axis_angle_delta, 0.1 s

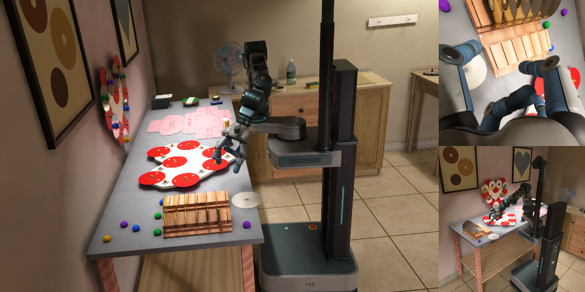R 355 386 145, 46 34 -82, 58 -81 -1, 130, tips 0 -75 158, 29 0 158, 0 74 157, 24 0 98. Base. Camera 240 1659 793, 9 -91 -41, -99 -6 -9

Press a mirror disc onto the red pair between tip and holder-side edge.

position: 0.0 0.0 0.0; rotation: -0.06 -0.28 0.96 0.3; gripper: 13.1; thumb: 0.0 0.0 0.0; index: 0.0 0.0 0.0; middle: 0.0 0.0 0.0; ring: 0.0 0.0 0.0
base: 0.0 0.0 0.0
